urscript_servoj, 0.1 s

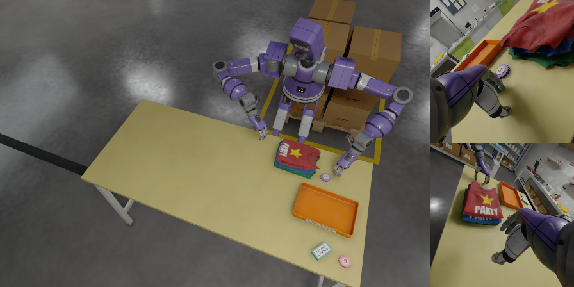R joints 103 67 -80 125 86 -54 -4, 431 -146 158, 0 0 -100, 50 87 0, 59, tips 15 10 125, 21 84 125, 4 84 126, -13 84 122. L joints 52 87 -58 115 63 -25 14, 417 338 15, 0 0 -100, -91 42 0, 44, tips 15 -17 124, 21 -76 125, 4 -76 125, -12 -77 122. Torso joints 420. Base. Camera 1439 72 1432, -53 -27 -80, -39 92 -5
servoj([1.7954, 1.1768, -1.3917, 2.1810, 1.5045, -0.9419, -0.0694]) # right
rq_move(98) # right
set_thumb([0.015, 0.010, 0.125]) # right
set_index([0.021, 0.084, 0.125]) # right
set_middle([0.004, 0.084, 0.126]) # right
set_ring([-0.013, 0.084, 0.122]) # right
servoj([0.9139, 1.5180, -1.0106, 2.0065, 1.0951, -0.4450, 0.2450]) # left
rq_move(138) # left
set_thumb([0.015, -0.017, 0.124]) # left
set_index([0.021, -0.076, 0.125]) # left
set_middle([0.004, -0.076, 0.125]) # left
set_ring([-0.012, -0.077, 0.122]) # left
set_torso([0.420])
set_base([0.000, 0.000, 0.0000])

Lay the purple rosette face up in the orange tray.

rq_move(97) # right
servoj([0.9216, 1.5335, -1.0019, 2.0221, 1.1149, -0.4561, 0.2395]) # left
rq_move(125) # left
set_thumb([0.015, -0.014, 0.124]) # left
set_index([0.021, -0.079, 0.125]) # left
set_middle([0.004, -0.079, 0.125]) # left
set_ring([-0.012, -0.079, 0.122]) # left
